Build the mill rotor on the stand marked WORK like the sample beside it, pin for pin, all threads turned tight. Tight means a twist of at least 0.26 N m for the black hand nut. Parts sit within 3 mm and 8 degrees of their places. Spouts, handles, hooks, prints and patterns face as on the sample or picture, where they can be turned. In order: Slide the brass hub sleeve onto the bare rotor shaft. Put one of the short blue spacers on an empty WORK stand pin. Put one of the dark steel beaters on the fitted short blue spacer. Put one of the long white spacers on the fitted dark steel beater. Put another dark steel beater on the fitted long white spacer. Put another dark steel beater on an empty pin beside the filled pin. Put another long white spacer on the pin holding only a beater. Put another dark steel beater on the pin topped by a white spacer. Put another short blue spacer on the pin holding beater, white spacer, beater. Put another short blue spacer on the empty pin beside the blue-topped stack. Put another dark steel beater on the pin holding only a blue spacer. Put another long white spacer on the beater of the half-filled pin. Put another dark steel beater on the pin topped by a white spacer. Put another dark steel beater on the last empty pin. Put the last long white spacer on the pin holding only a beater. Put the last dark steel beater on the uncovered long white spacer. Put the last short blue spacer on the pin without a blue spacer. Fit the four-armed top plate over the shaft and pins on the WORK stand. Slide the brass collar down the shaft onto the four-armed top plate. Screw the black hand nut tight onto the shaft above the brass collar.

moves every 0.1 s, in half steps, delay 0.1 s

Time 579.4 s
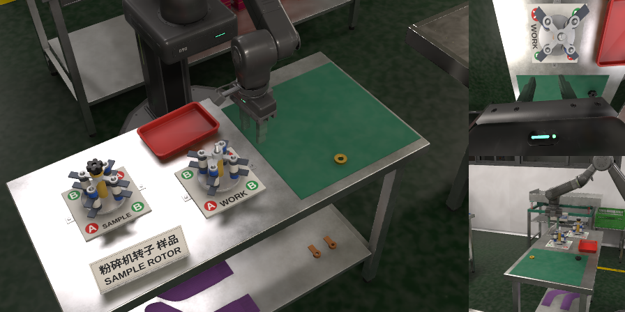C547 R510735489500600500438500578046e492626563

R606544525499480498500
R601546524499480498500
R601548522499480498500
R599554523500482500500
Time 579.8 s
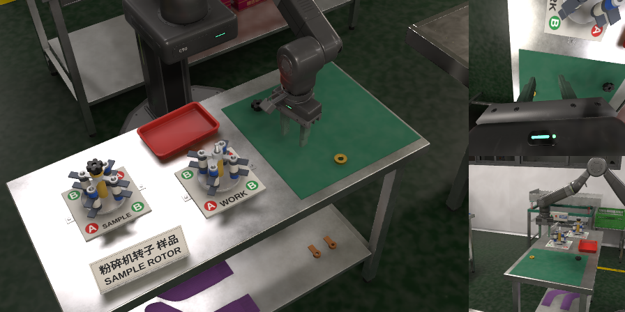C547 R534745493500600500427500568046e505635563

R595556524500484500500
R590556522499484498500
R571550516499486498500
R544540510499488498500
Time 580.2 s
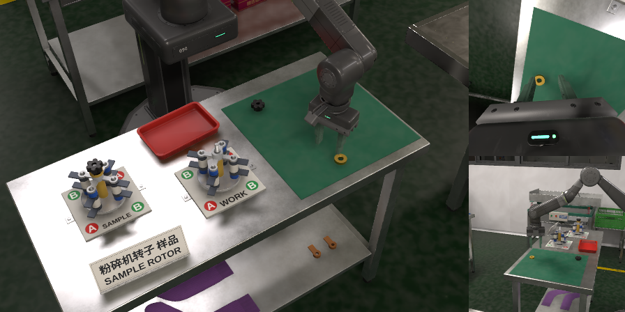C547 R555758498500600500418500558046e518647564

R521522505499492498500
R507506502
hold
R498500501500500500500
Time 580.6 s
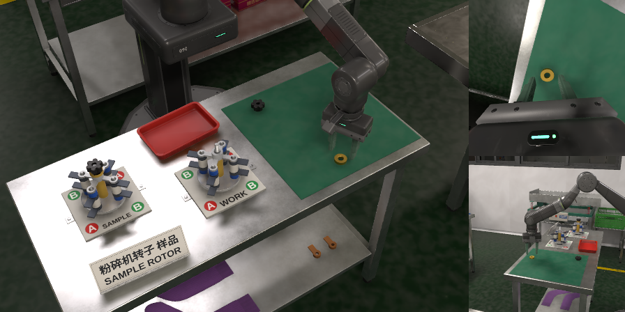C547 R559762499500600500416500554046e520650563

hold
R499504503
R496516501
R498522501
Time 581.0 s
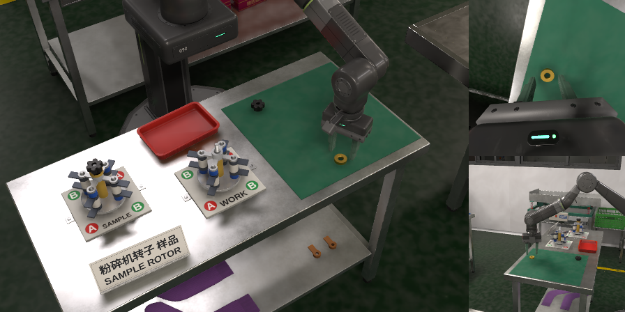C547 R559764499500600500416500554046e520651563

R498520501
R499514503
R499512503
R498508501
